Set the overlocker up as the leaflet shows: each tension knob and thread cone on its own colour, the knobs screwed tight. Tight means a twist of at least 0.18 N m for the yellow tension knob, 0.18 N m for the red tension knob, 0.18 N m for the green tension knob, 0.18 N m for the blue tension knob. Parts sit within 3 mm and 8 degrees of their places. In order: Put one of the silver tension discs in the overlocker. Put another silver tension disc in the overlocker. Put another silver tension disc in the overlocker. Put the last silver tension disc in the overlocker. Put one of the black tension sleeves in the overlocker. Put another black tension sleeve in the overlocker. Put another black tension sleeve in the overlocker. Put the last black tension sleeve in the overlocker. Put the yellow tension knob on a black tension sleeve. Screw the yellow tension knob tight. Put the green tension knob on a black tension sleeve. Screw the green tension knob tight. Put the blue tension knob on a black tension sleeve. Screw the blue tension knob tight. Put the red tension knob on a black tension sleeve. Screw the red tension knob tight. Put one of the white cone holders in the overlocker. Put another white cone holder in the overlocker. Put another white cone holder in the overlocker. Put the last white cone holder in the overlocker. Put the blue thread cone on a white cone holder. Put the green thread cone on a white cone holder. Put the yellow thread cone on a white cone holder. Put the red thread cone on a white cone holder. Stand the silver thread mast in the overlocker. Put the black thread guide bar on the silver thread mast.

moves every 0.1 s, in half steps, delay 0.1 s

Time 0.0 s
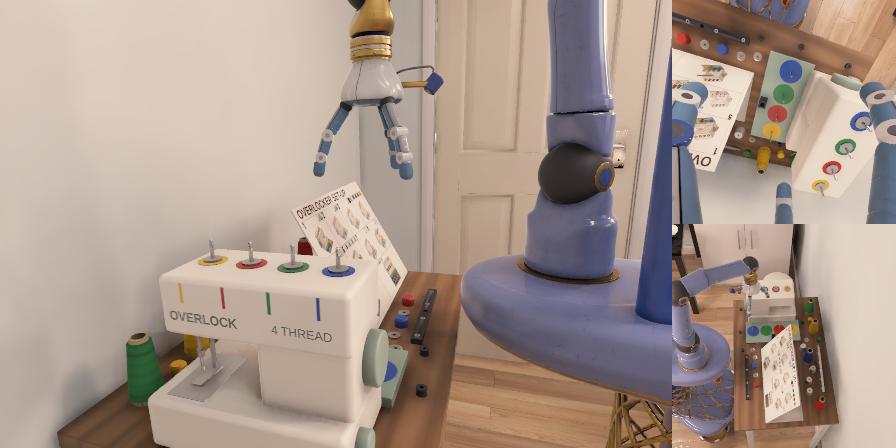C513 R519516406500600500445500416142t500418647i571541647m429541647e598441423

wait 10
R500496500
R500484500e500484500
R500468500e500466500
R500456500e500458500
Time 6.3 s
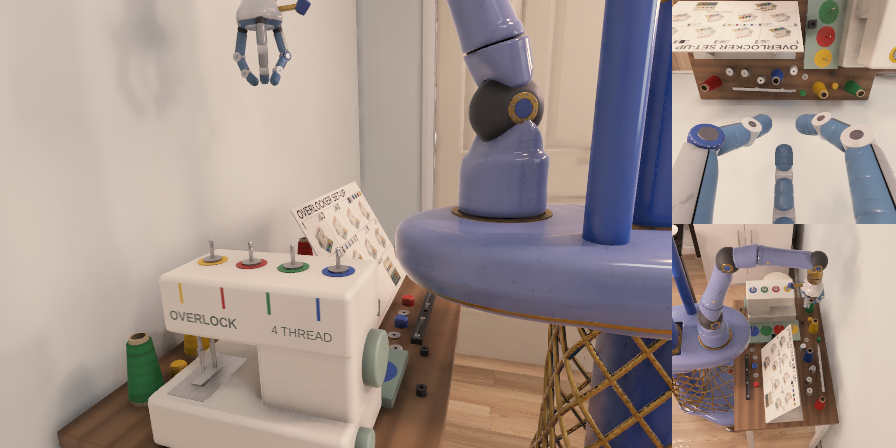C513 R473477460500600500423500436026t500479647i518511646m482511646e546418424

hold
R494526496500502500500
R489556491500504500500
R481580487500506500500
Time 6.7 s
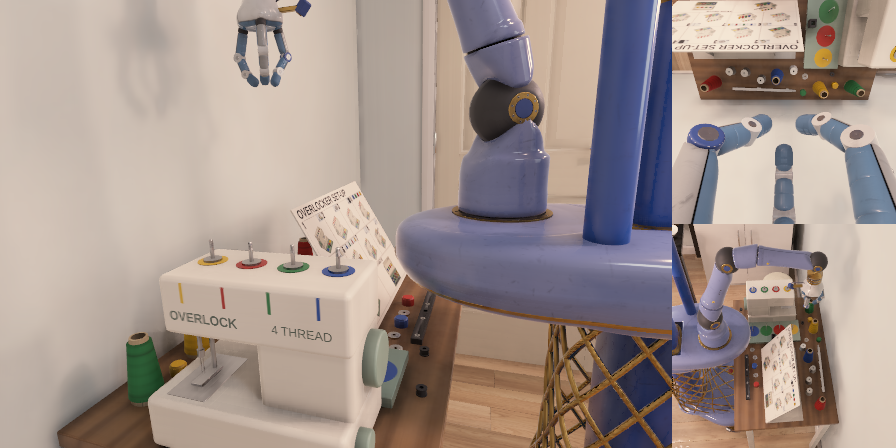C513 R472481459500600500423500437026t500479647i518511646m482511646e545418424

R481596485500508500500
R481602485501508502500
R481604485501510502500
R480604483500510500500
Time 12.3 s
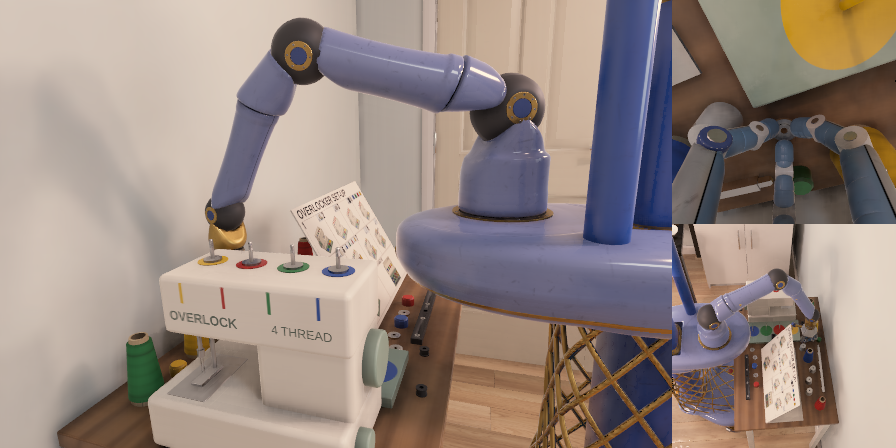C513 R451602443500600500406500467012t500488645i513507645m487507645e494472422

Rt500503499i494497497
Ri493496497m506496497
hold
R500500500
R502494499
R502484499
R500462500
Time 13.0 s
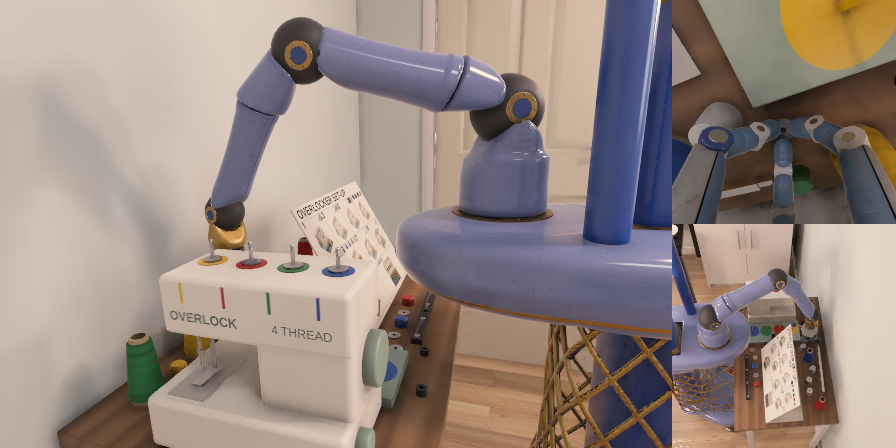C513 R452601443500600500406500467011t500487645i512507645m487506645e494471421

R500440500
R501418496
R502404493
R501398491
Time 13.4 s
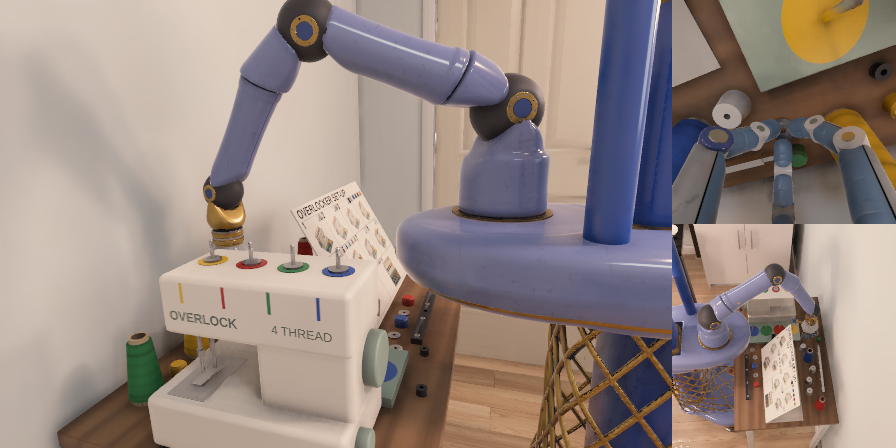C513 R452586442499600500406499466011t500487645i512507645m487506645e500458419

R502396487
R504396480e543440469
R506396473
R505400465
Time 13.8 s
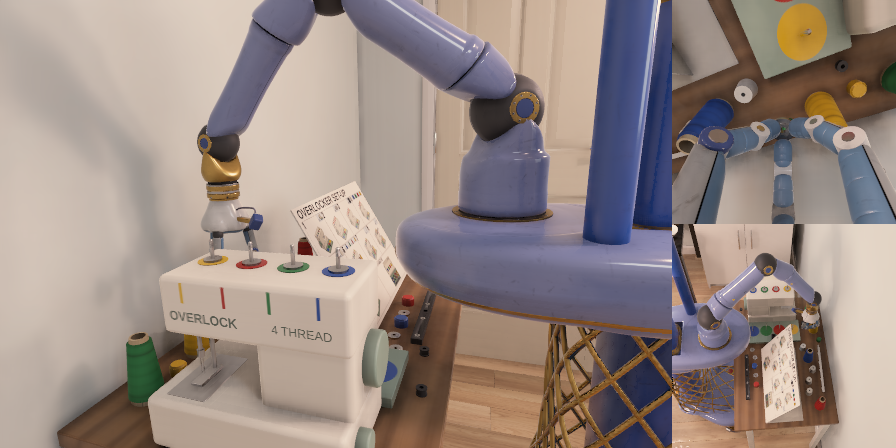C513 R452563439499600500406499466011t500487645i512507645m487506645e509444414

R507404458
R507412445
R509422432
R512434420
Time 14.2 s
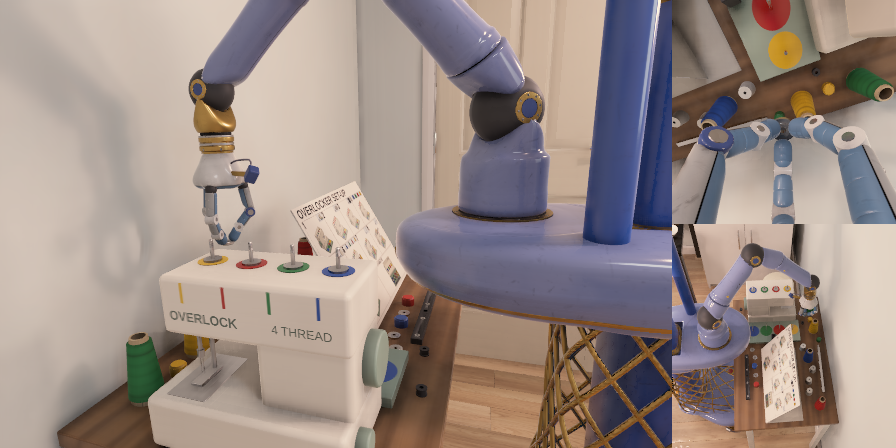C513 R454543428499600500406499466011t500487645i512507645m487506645e521434408

R515446411
R515460405e536484461
R516470400
R515476403
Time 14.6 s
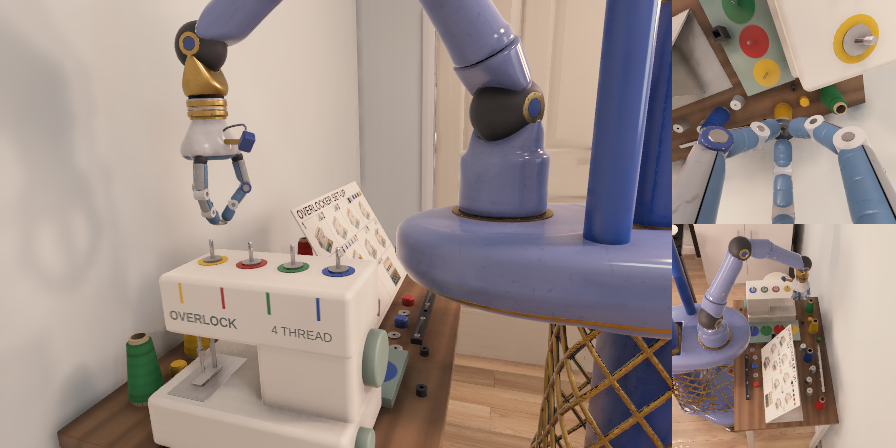C513 R457532408499600500406499466011t500487645i512507645m487506645e529429400

R515484409
R512502427
R509514449
R504510473
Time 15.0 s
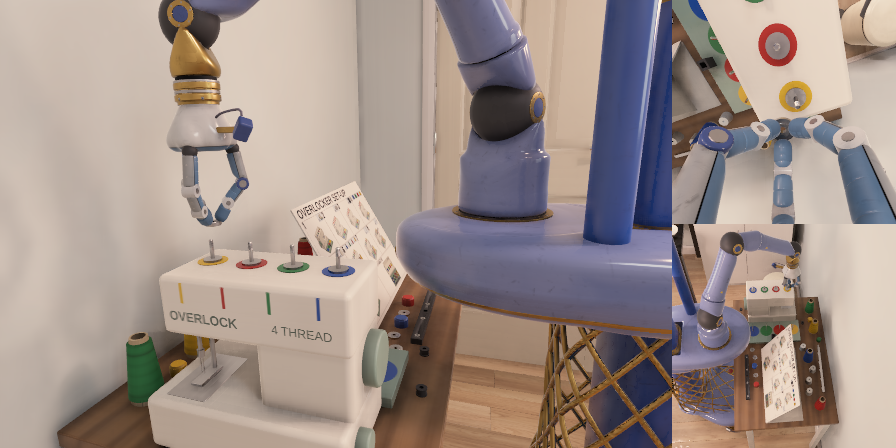C513 R460531390500600500406500466011t500487645i512507645m487506645e532430394

hold
hold
hold
R500500500
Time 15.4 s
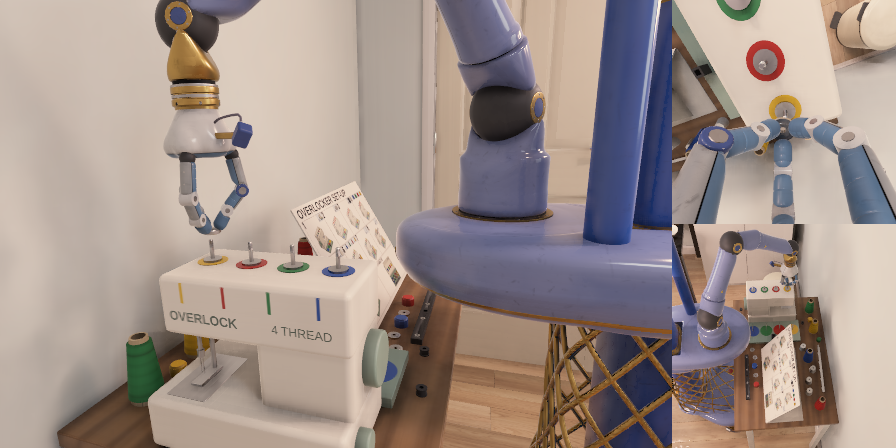C513 R460532388500600500406500466011t500487645i512507645m487506645e532430394

R497504499501500497500
R494506496
R497508497501500497500
R500510500
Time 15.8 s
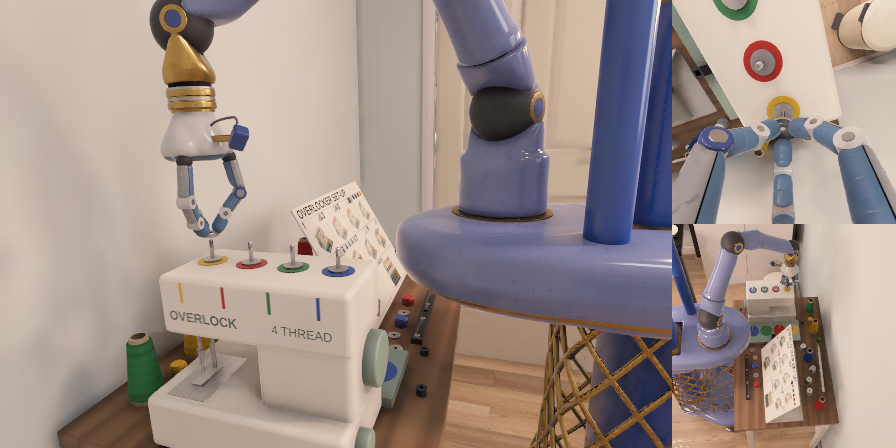C513 R460533388501600501406502466011t500487645i512507645m487506645e531431393

R500510500
R498510501
R500510500
R500510500
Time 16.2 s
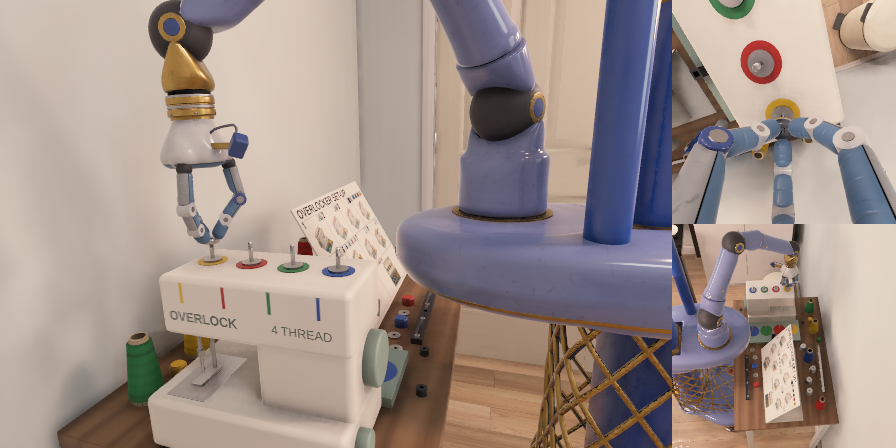C513 R460535388502600501406502466011t500487645i512507645m487506645e529432393

R500510500
R501510502
R501510502
R500510500
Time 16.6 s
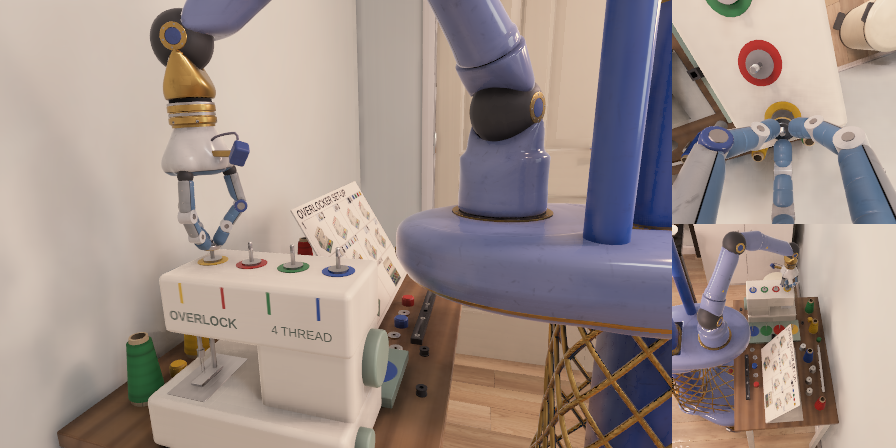C513 R460538388502600501406502466011t500487645i512506645m487506645e529433392

R500512500
R500512500
R500510500
R500508500
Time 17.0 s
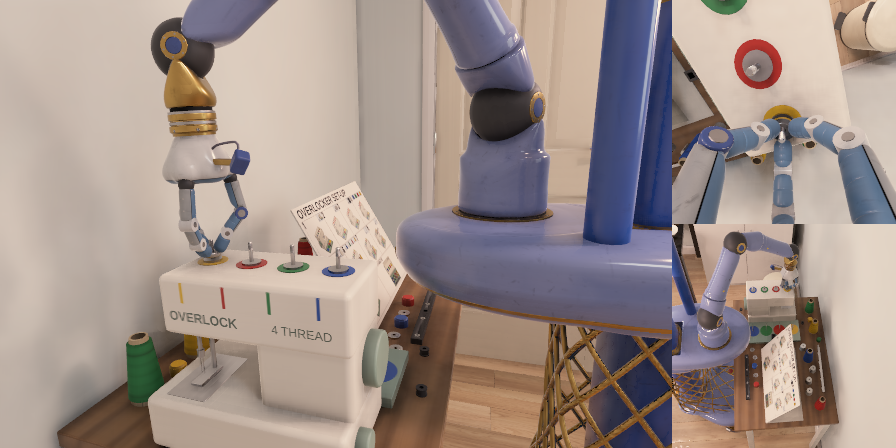C513 R460540388502600501406502466011t500487645i512506645m487506645e528434392

hold
R500502500
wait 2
Rt500504498
R500500500t500501499i497499498m503499498
Rt500495500i502502500m498502500
R500496500t500492501i506504501m494504501
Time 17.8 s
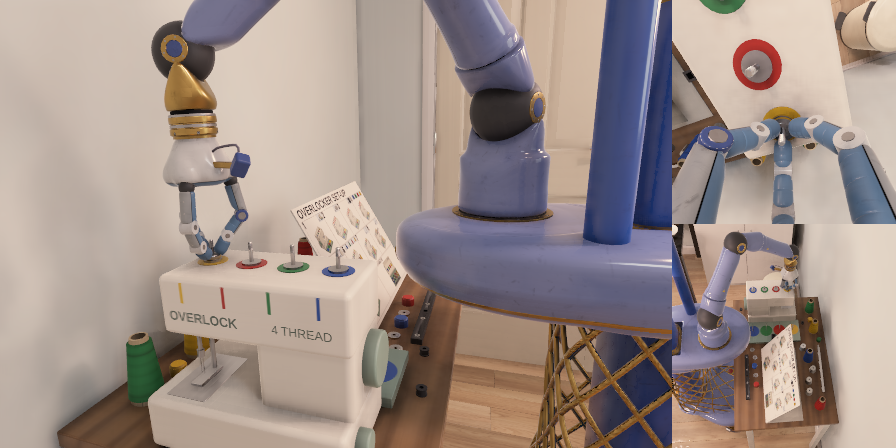C513 R460541388502600501406502466012t500486645i512507645m487506645e527434392

R500490500t500491502m494505502
R501484502m496503502
R507466508500496500500t500498501
R516450518500492500500e530474514
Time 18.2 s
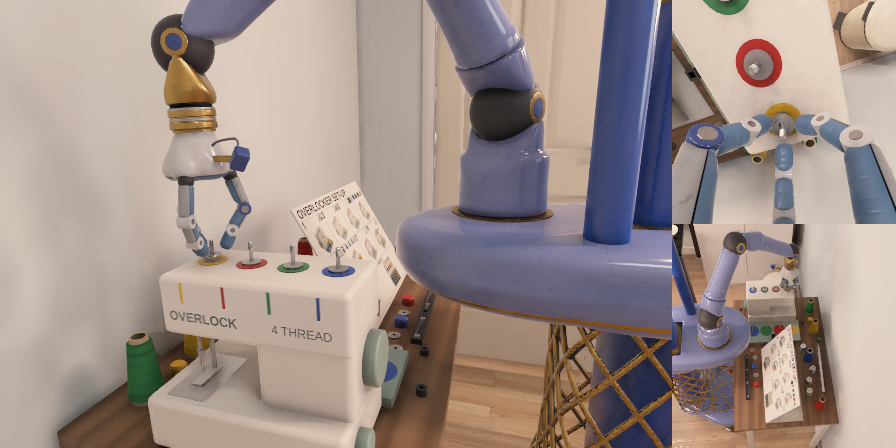C513 R460536389501600501406502465027t500478647i518510646m482511647e529432393

R534450541500484500500t500501500e542464526
R551462566500478500500
R561482579500476500500
R566498582500476500500
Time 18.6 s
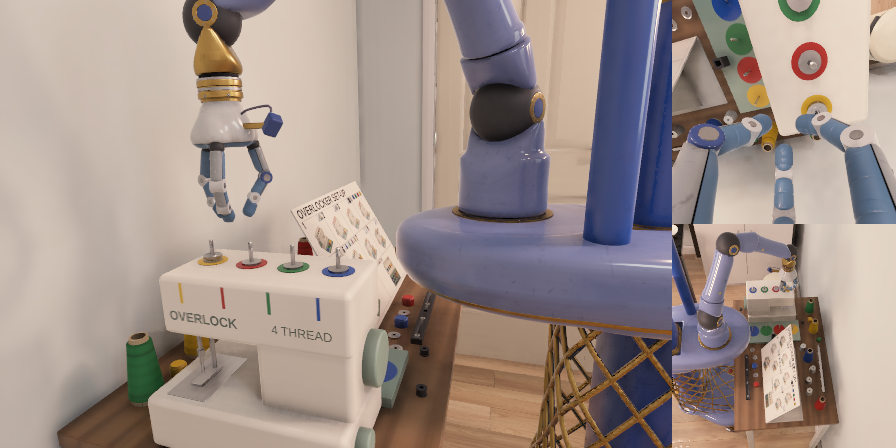C513 R468528399500600500411500454027t500479647i518510646m481511647e537425399

R566508582501476497500
R564512580501478497500
R554510569502482499500
R541506550502488499500
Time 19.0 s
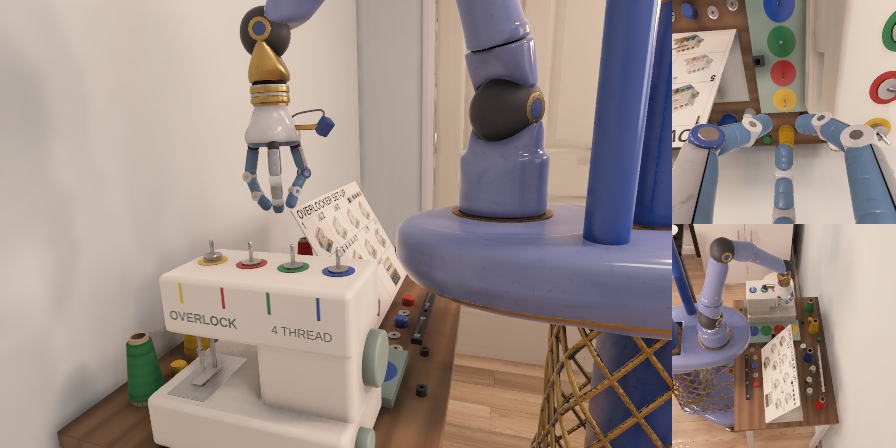C513 R483530416500600500420500439027t500479647i518510646m481511647e546419410

R523504526501494497500
R505502509
hold
R500500500500500500500
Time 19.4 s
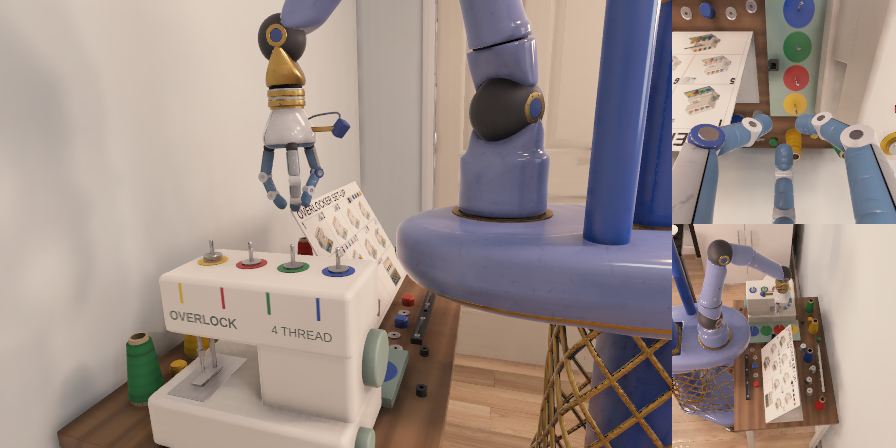C513 R487531421501600501423501436027t500479647i518510646m481511647e549417413

hold
hold
B496502500
B489505500
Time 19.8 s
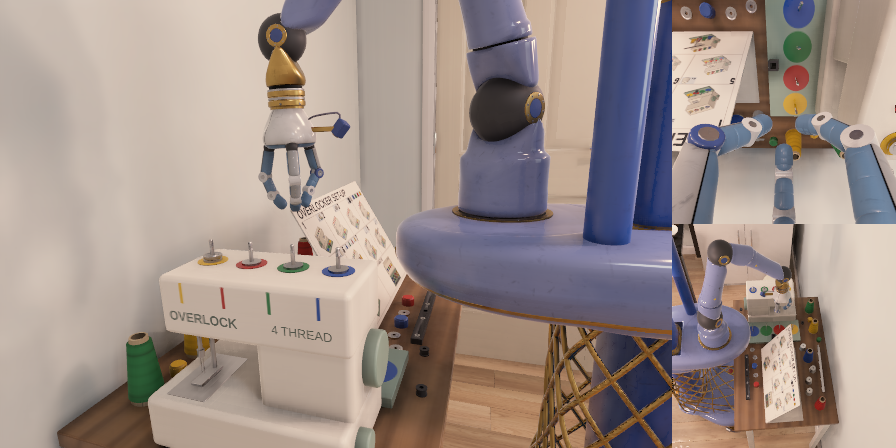C513 R487531421501600500423501436027t500479647i518510646m481511647e550417413

B481509500
B473512500
B467514500
B462517500
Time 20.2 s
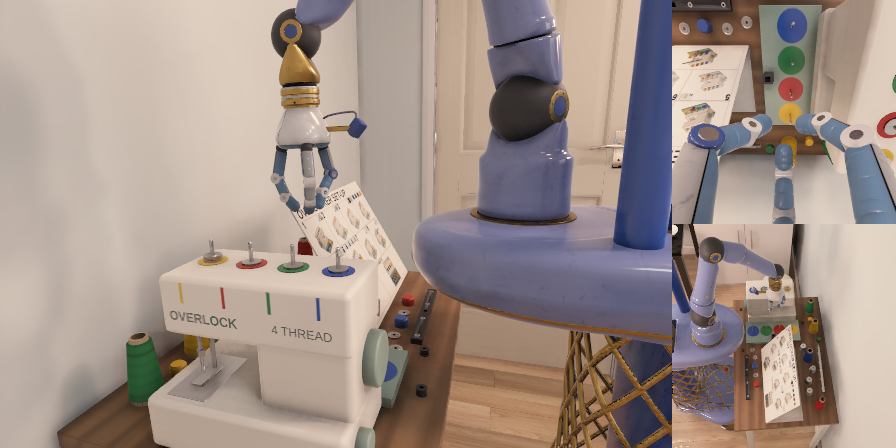C513 R496531412501600501423501436027t500479647i518510646m481511647e559417404

B458519500
B455520499
B454521499
B454521500
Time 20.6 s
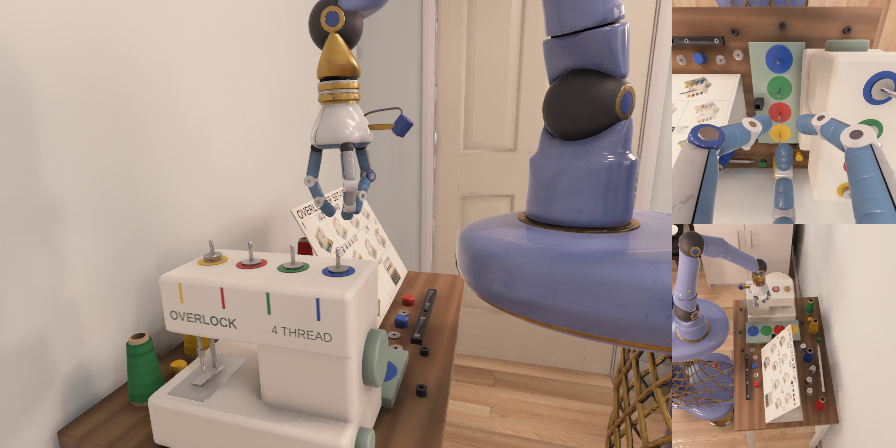C513 R511531398501600501423501436027t500479647i518510646m481511647e574417390

B456520500
B459518500
B464516500
B470514500
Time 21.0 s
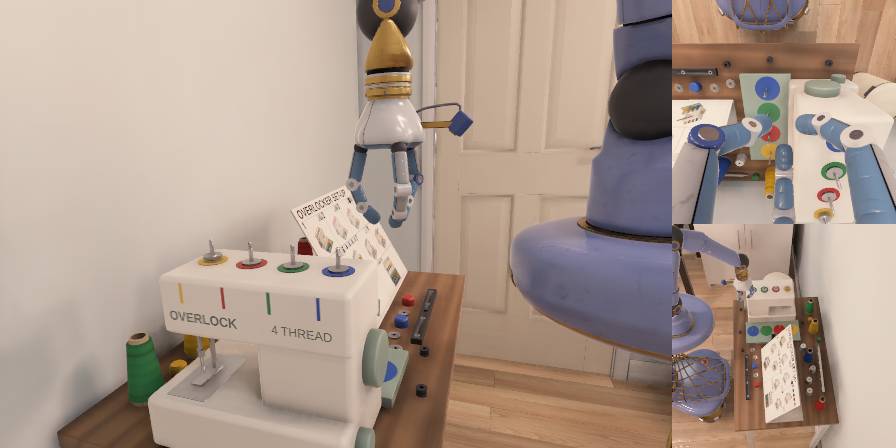C513 R525531384501600501423501436027t500479647i518510646m481511647e588417376

B475511500
B483508500
B492504500
hold
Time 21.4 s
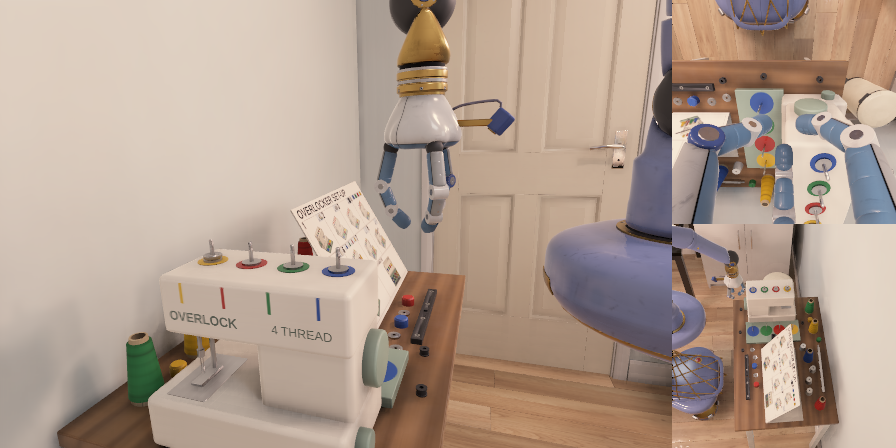C513 R531531378500600501423501436027t500479647i518510646m481511647e593417370

hold
hold
hold
hold
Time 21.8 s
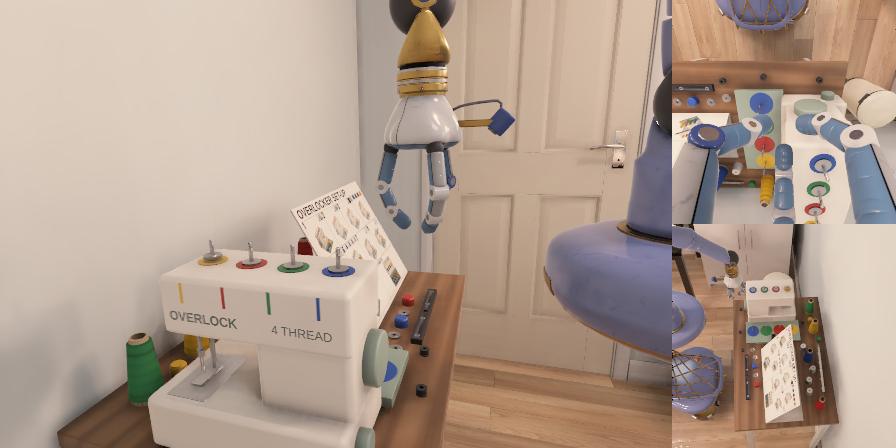C513 R531531378501600501423501436027t500479647i518510646m481511647e594417370

hold
R501502502
R499520517500498500500
R498542534500494500500
R498560547500488500500
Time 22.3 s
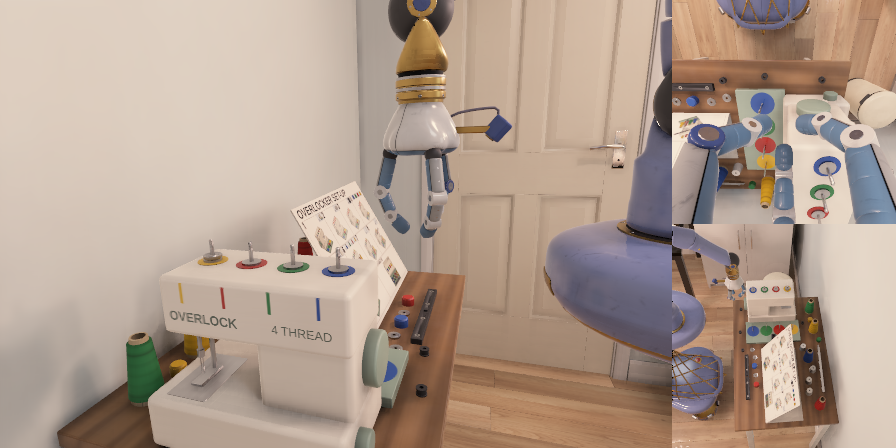C513 R531536382501600501424501435027t500479647i518510646m481511647e590418370

R500570557500482500500
R500578563501480502500
R498578564501480502500
R500578565501478502500
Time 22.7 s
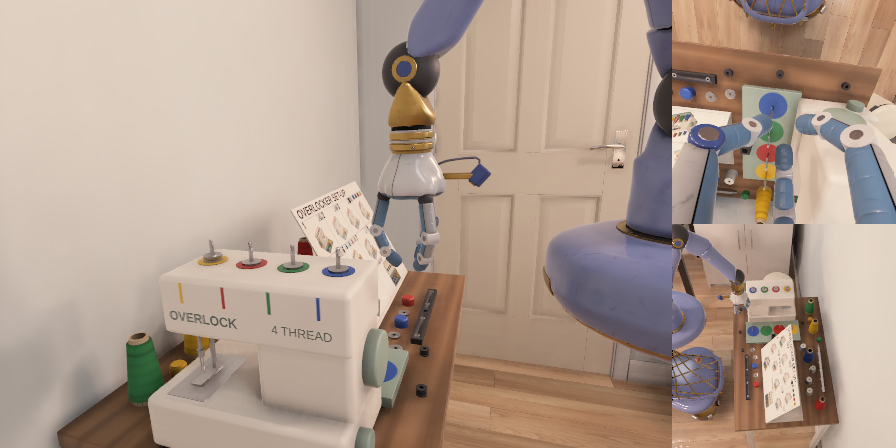C513 R530552395501600500434501425027t500479647i518510646m481511647e575425374

R500580565501478502500
R498580566500480500500
R498580564501480502500
R500580563499480503500
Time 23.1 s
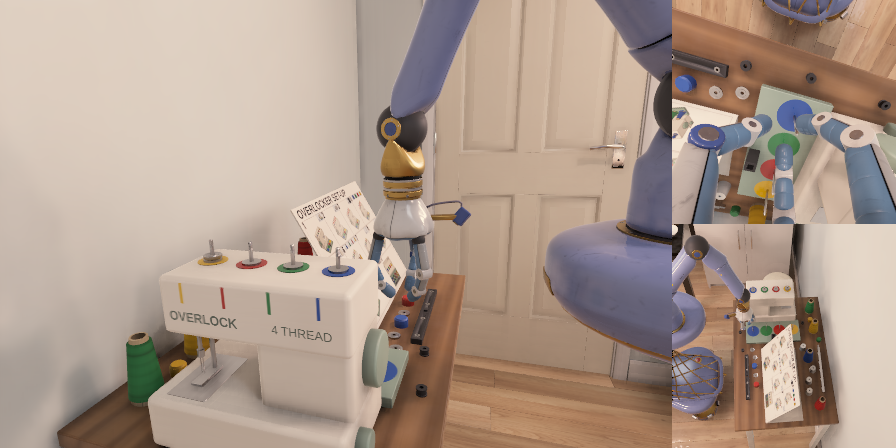C513 R530570409501600500447501415027t500479647i518510646m481511647e562436387

R500580563499480503500
R497578562501480502500
R497574556501480502500
R498562545501484502500
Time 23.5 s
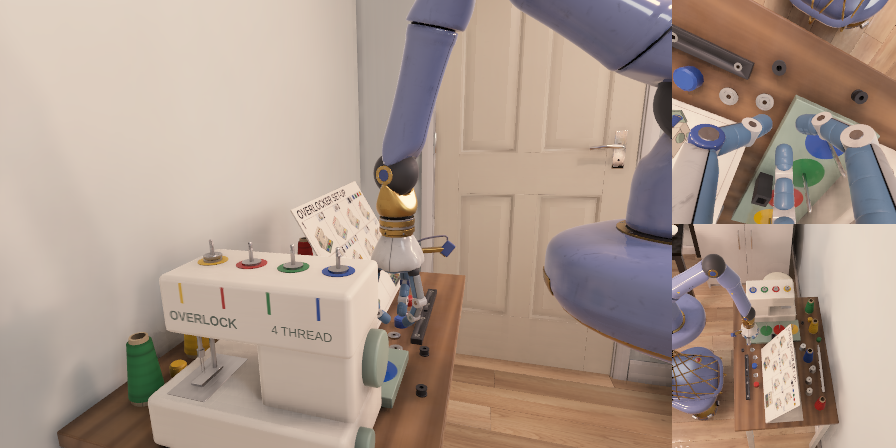C513 R530588422501600500461500408027t500479647i518510646m481511647e554449404

R498548534501490502500e486542534
R499526517
hold
R500500500
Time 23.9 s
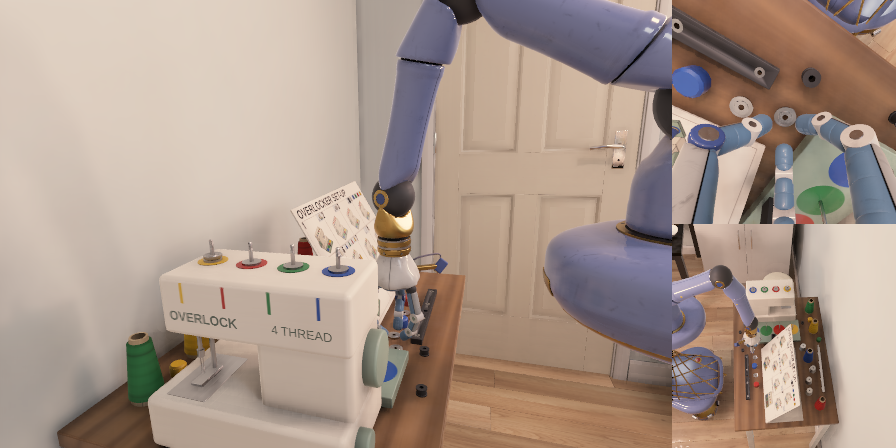C513 R530594426500600500465500406027t500479647i518510646m481511647e552455408

hold
hold
R499508498
R499518496
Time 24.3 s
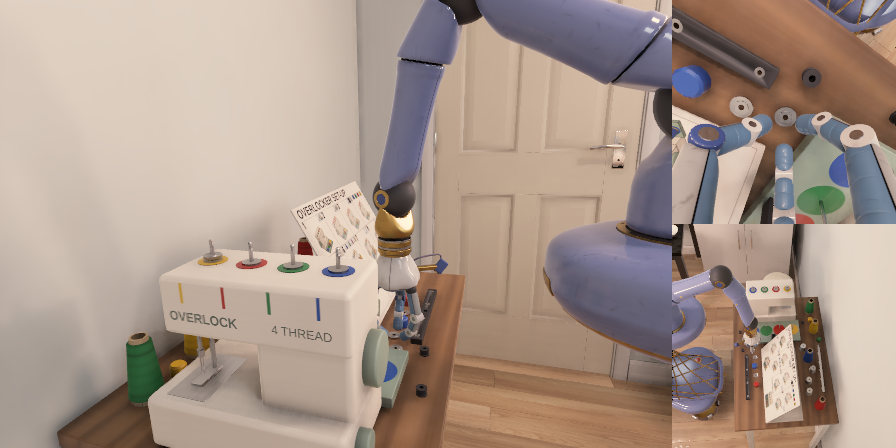C513 R530595426500600500465500406027t500479647i518510646m481511647e552456409

R499524496
R501526497
R500522500
R500516500
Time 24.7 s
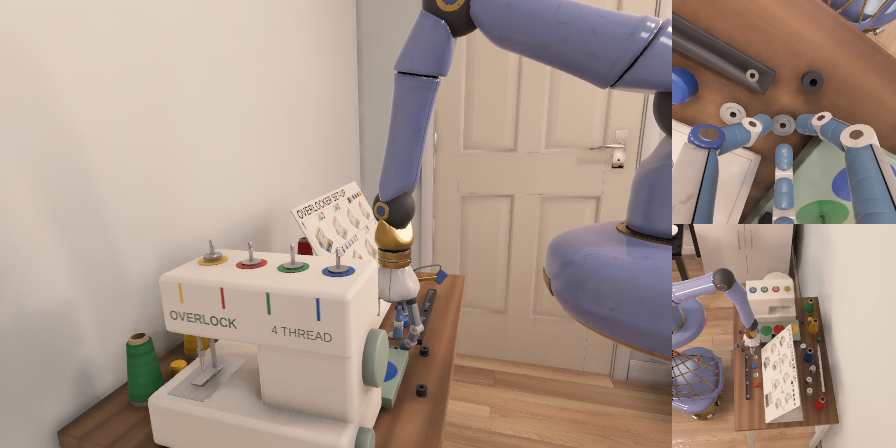C513 R530601426500600500465500406027t500479647i518510646m481511647e550460410

R500508500
hold
hold
Rt500503500i498499501m503498500
Rt500505500i496498501m505497500
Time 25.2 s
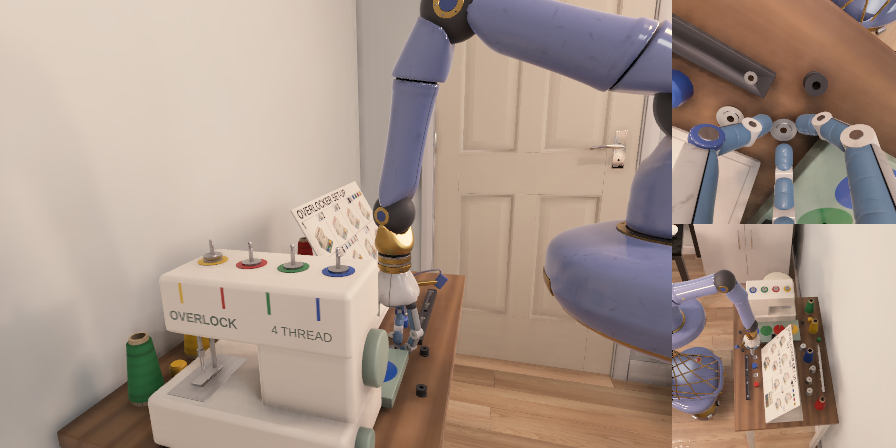C513 R529602426500600500465500406026t500479647i518510647m482510647e549461410

Rt500505500i496498500m505497500
Rt500505500i495497500m505497500
Rt500502499i497498498m503499498
Rt500504497i493496496m506496496
Rt500505497i492495495m508496495
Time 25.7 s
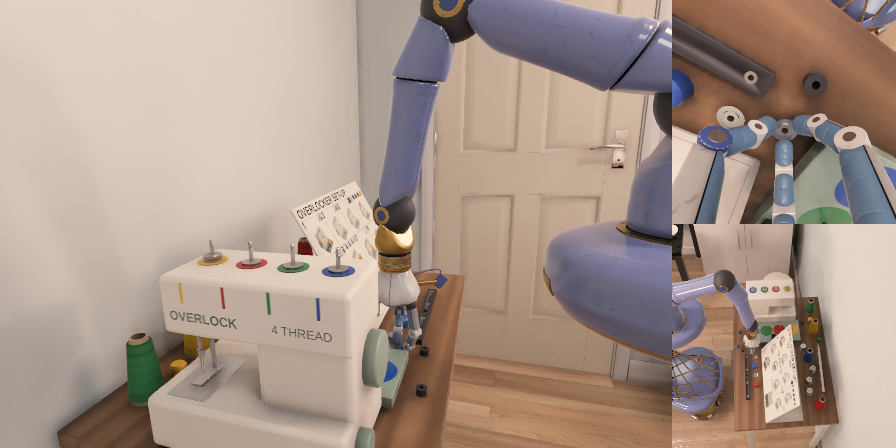C513 R529602426500600500465500406015t500485646i514508646m487507646e549461410

Ri493496497
Rt500503499i493497497m507497497
Rt500504499i492496497m508496497
Ri492496496m508496496
hold
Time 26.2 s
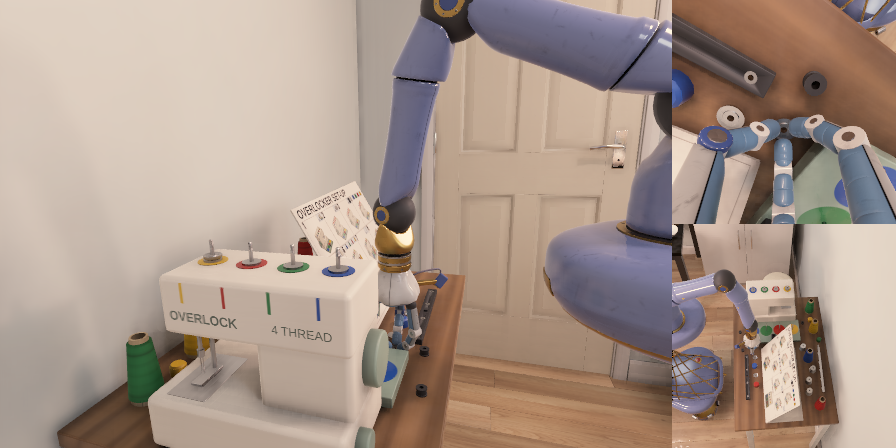C513 R529601426500600500465500406011t500487645i513507646m488506646e549461410

R500496500t500504498
R500486500
R500464500
R497438499
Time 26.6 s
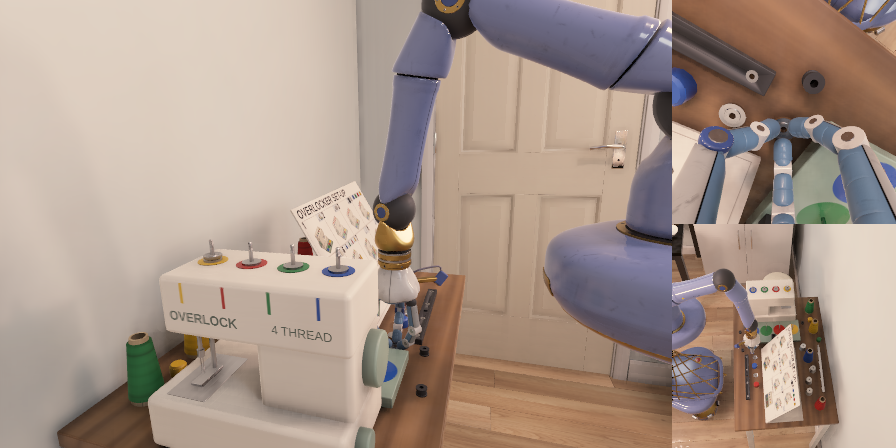C513 R529598426500600500465500406011t500487645i513506646m488506646e551458409

R494416496
R489402491
R482396485e534430443
R475394481
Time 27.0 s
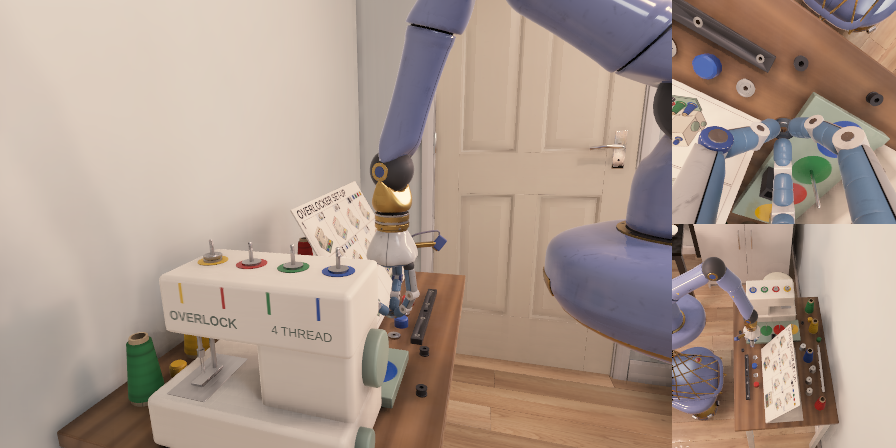C513 R527577424499600500465500406011t500487645i512506645m488506645e558443400

R466398473
R460404469
R450410462
R441416456
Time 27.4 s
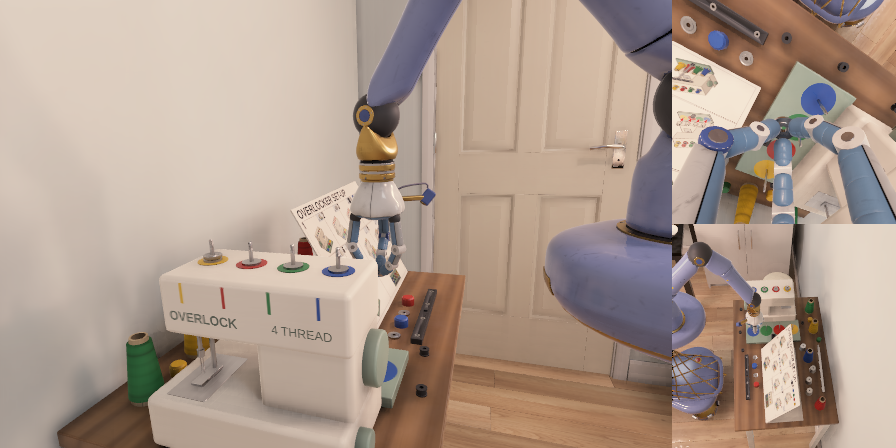C513 R518556417500600500465500406011t500487645i512506645m488506645e566432389

R433426450
R428436446
R422444441
R419452438
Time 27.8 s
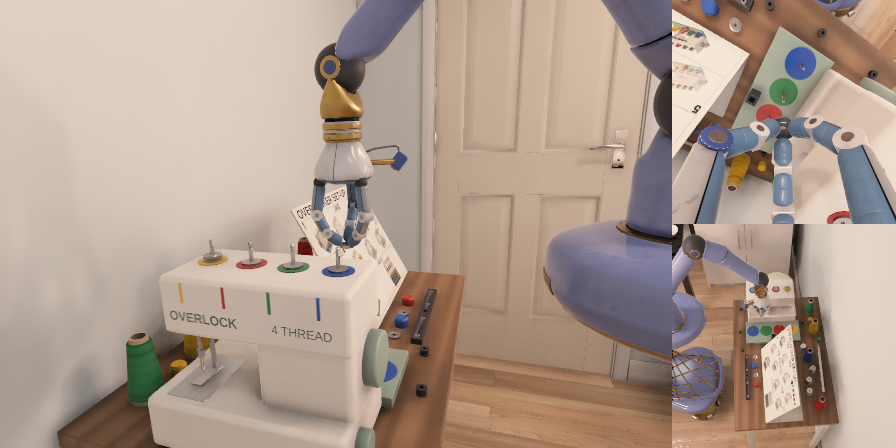C513 R503541405500600500465500406011t500487645i512506645m488506645e566432382

R418458436e470524468
R418460436e467530469
R418464436e464536474
R421472439
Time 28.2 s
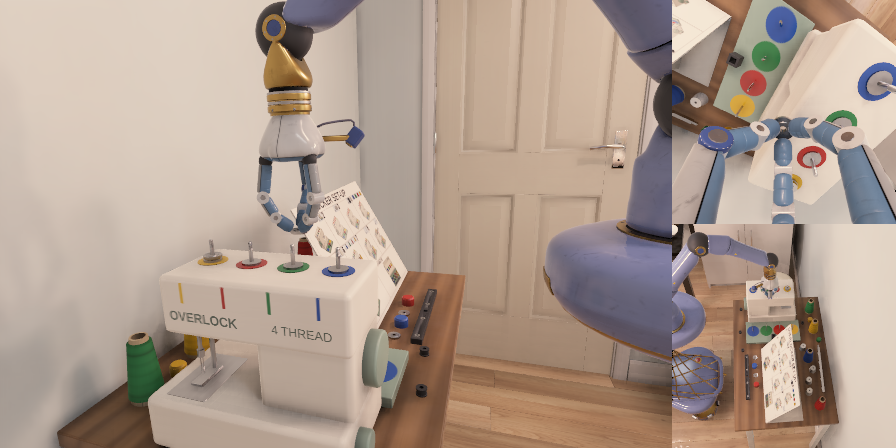C513 R485532391501600500465500406011t500487645i512506645m488506645e559438375

R435488450
R452504463
R474506479
R492502494
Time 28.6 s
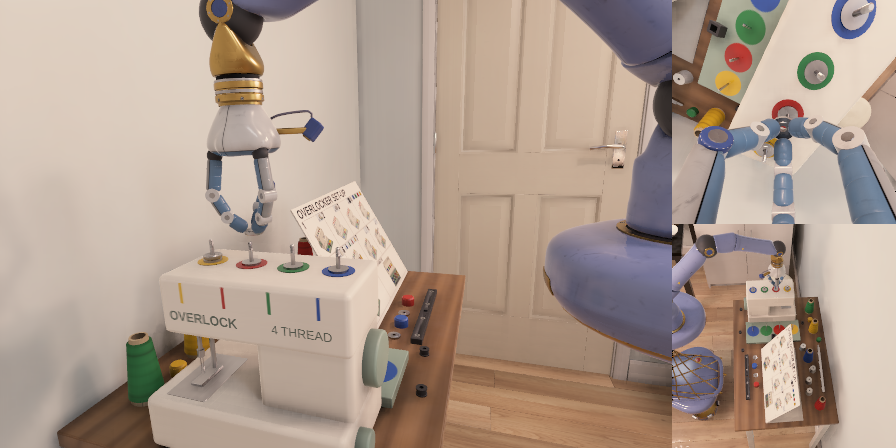C513 R475532383501600500465500406011t500487645i512506645m488506645e552446373

hold
hold
R498500501
R497502497
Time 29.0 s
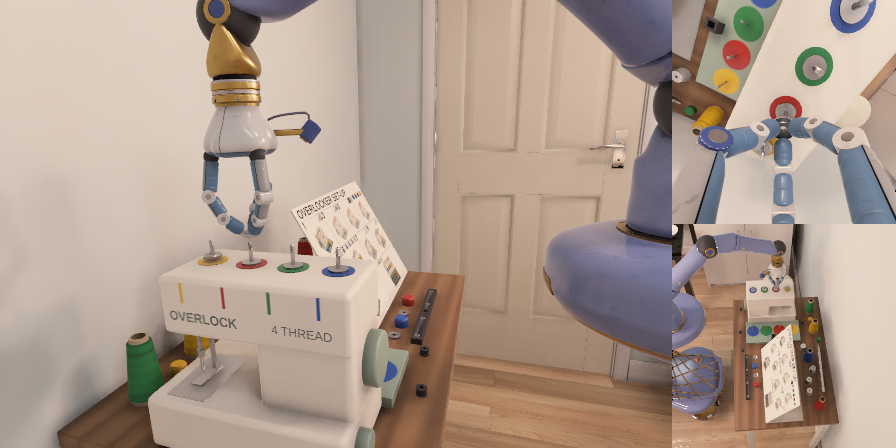C513 R475532383500600500465500406011t500487645i512506645m488506645e552446373

R498506494
R499508496
R499508498
R500510500
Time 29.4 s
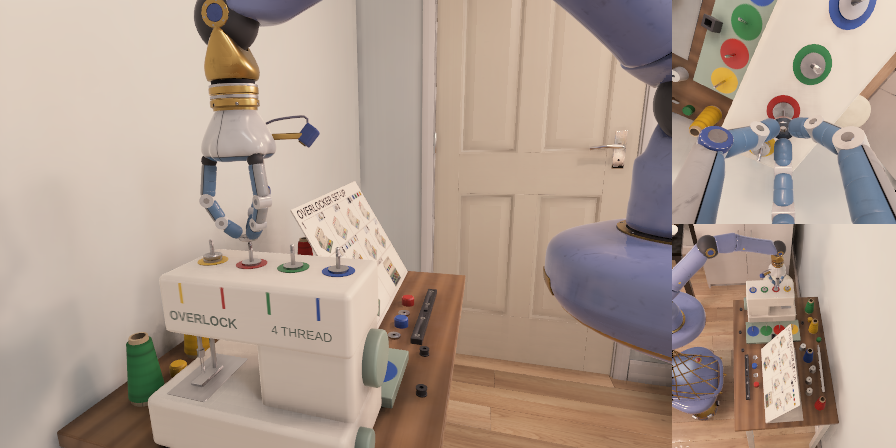C513 R474533382500600500465500406011t500487645i512506645m488506645e552447373

R500512500
R500512500
R500510500t500503498i494497497m506497497
R500510500t500502499i495498498m505498498
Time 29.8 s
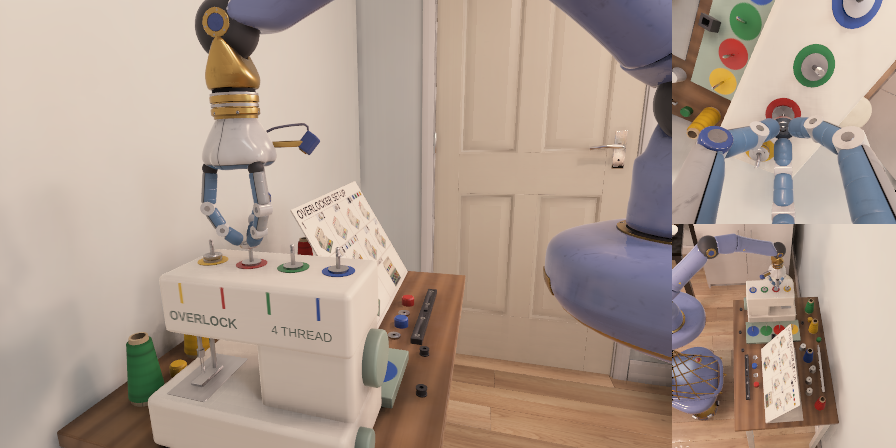C513 R474536382500600500465500406011t500486645i512506645m488506645e551447373

R500510500
R500510500
R500500500t500504498i494497497m506497497
hold
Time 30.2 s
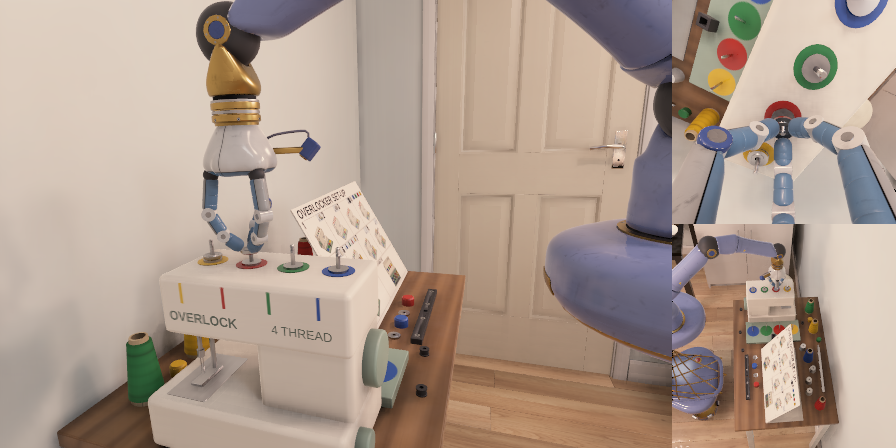C513 R474537382500600500465500406011t500486645i512506646m488506645e551448373

hold
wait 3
Rt500503499i495498498m505498498
R500496500
R502494499
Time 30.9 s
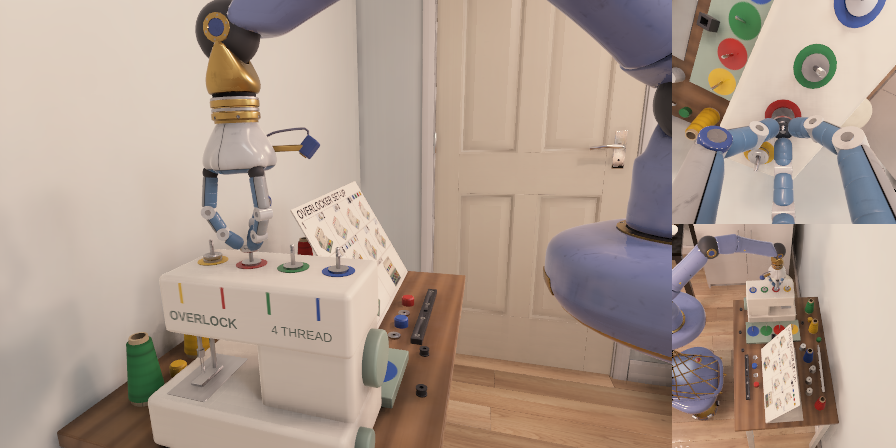C513 R474536382500600500465500406011t500486645i512506646m488506646e551447373

hold
R502500499
R500506500
R500510500
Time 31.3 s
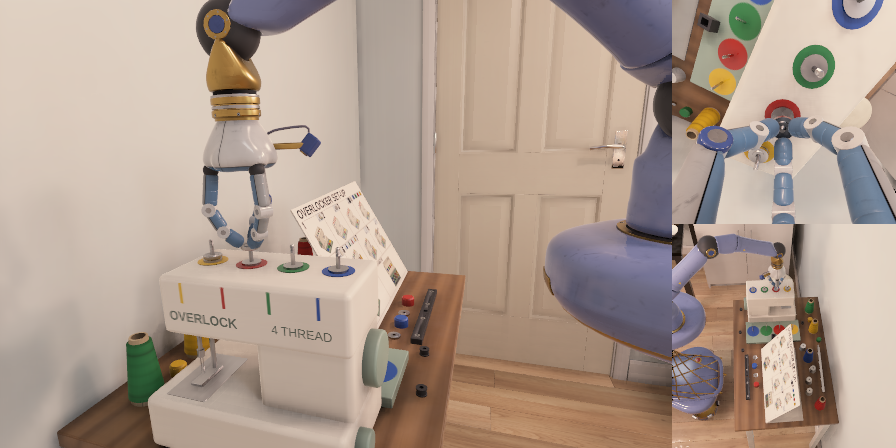C513 R474536382500600500465500406011t500486646i512506646m488506646e551447373

R501510502
R501510502
R500510500
R499510498
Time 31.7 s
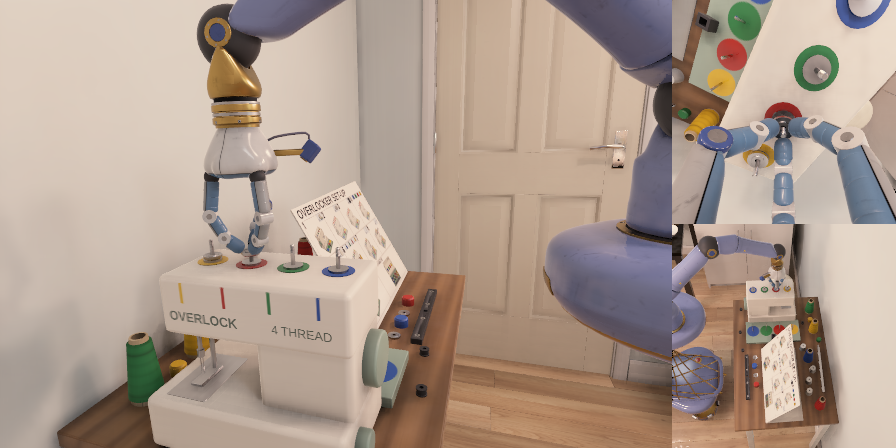C513 R474538382500600500465500406011t500486646i512506646m488506646e550448373

R500510500
R500508500
hold
hold
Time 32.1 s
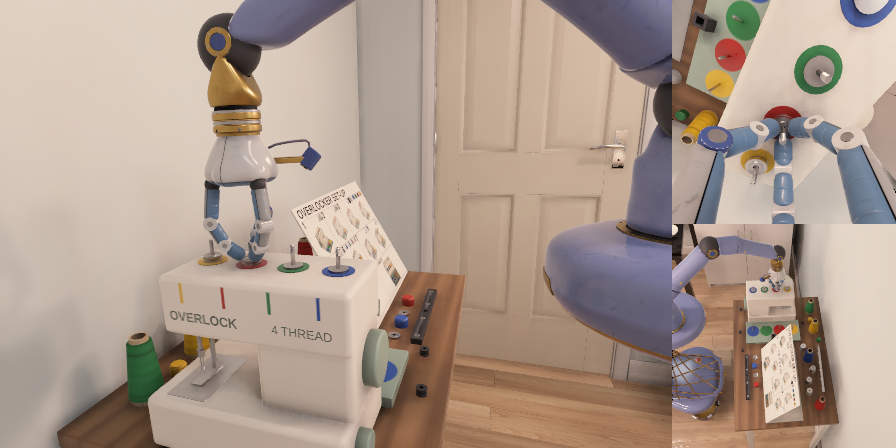C513 R474540382500600500465500406011t500486646i512506646m488506646e550449373

hold
R500500500t500500499i498500499m501500499
R500498500t500495500i503503500m496503500
R500496500t500493501i506504501m493505501
R500490500
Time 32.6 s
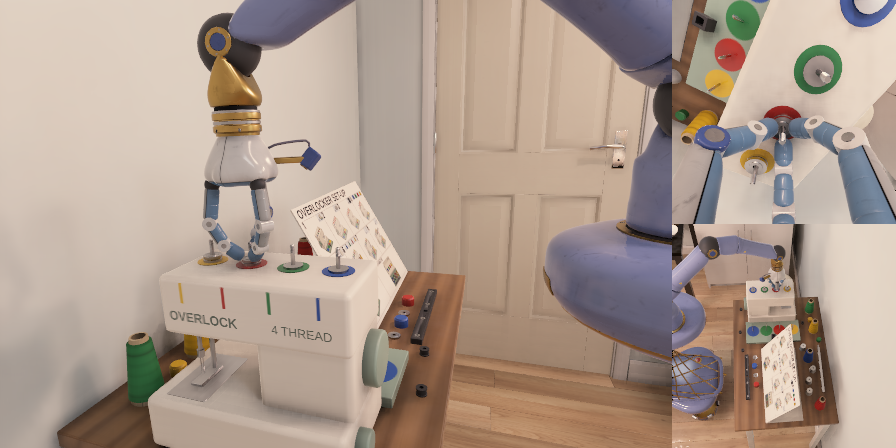C513 R474540382500600500465500406018t500482646i514508646m485508646e550448373

R503482501
R506466506500504500500
R515454514500508500500t500499500
R534462533500516500500
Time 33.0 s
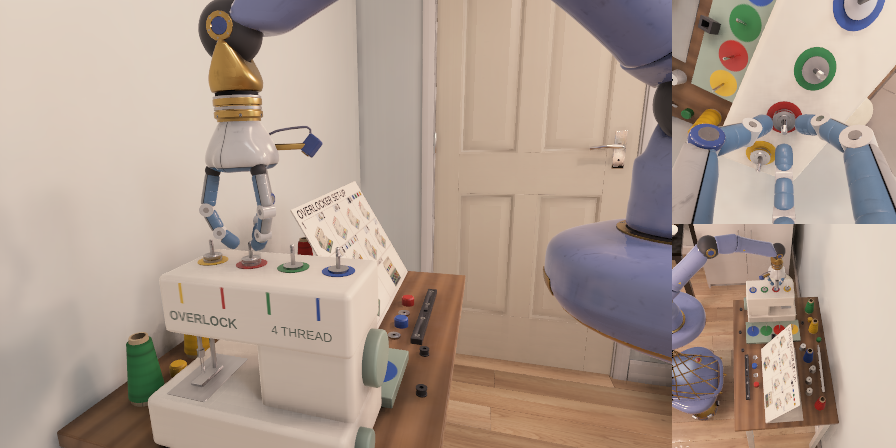C513 R476533383500600500462500407026t500479646i518510647m482511647e553445373

R553482554500522500500
R563510564499526498500
R565534565499526498500
R564550561499526498500
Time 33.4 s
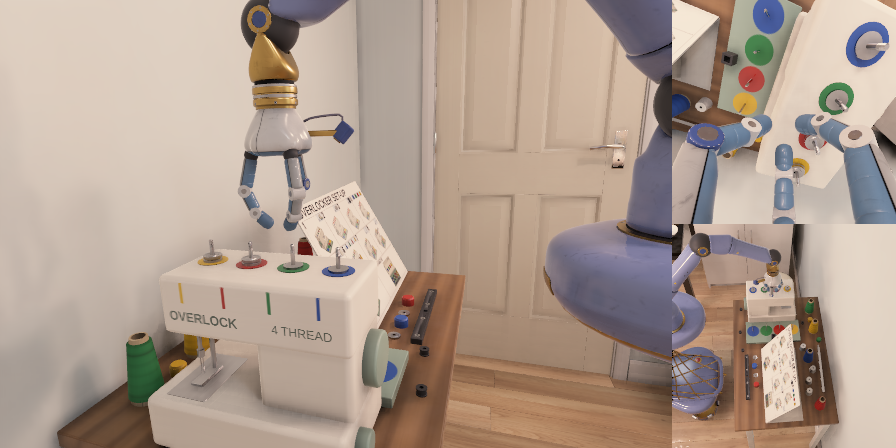C513 R489535396500600499446499416026t500479646i518510647m482511647e560437377

R562554560502526499500e508492512
R560558560502526499500e502498512
R559560559500526500500
R559560559500526500500
